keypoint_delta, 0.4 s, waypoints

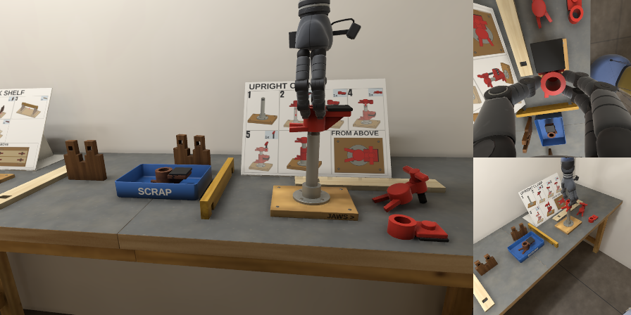R 162 85 639, 4 100 -2, -38 0 -92, 34, tips 0 -29 176, 15 27 178, -15 27 177. Base. Camera 311, -1 29 96, 100 3 0

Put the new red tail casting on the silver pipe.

R500564501494501485505501513t500528488i500476491m500476492 B500500500
